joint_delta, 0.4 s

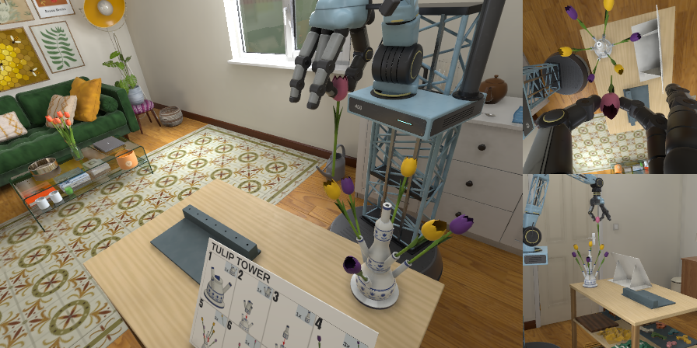R joints -16 10 13 99 -2 70 26, 578 266 591, 2 1 -100, 100 6 2, 25, tips 0 -26 175, 30 101 174, 0 23 177, -30 95 176. Torso joints 570. Base. Camera 998 709 776, -37 -76 -54, -86 50 -11

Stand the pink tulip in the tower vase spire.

R434513535481492511601485t500513495i500500500m500480492r500500500
